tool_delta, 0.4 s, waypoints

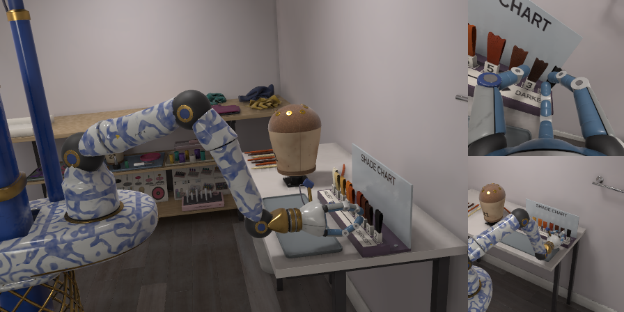R 273 486 1018, 99 4 10, 10 3 -99, 25, tips 0 -38 146, 10 6 146, -10 6 147. Camera 578, -2 29 96, 100 8 0

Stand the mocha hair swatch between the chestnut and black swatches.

R503500493500497500501t500504500i504502500m497503500
